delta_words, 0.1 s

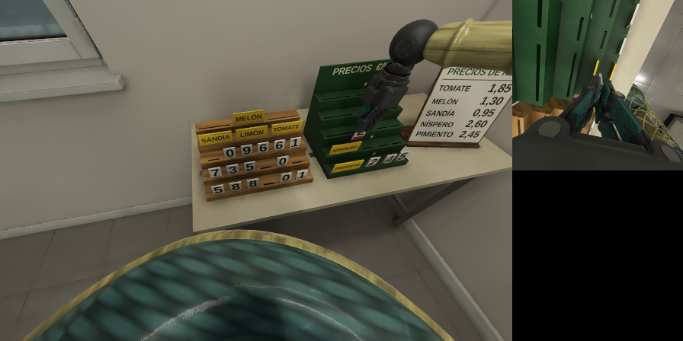R 348 398 481, -1 100 -1, 21 0 -98, 4. Base. Head 18 53. Camera 602, 0 80 60, 100 0 0

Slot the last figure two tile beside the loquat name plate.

R right 51 down 7 away 18 tipaway 0 close 4 B500500500 E500500
